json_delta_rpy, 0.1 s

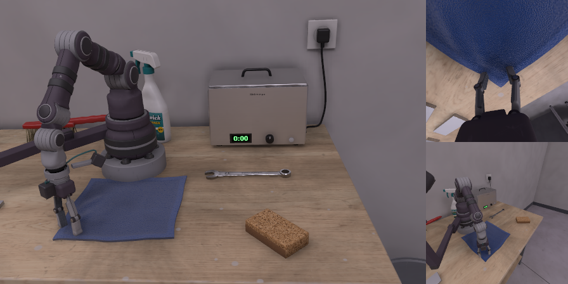R 151 -242 19, 0 0 -100, 98 21 0, 38. Camera 871 -451 497, -70 58 -41, 66 75 -5

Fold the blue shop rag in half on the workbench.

{"arm": {"position": {"x": 1.9, "y": 0.0, "z": 0.4}, "grip": 0.34}}
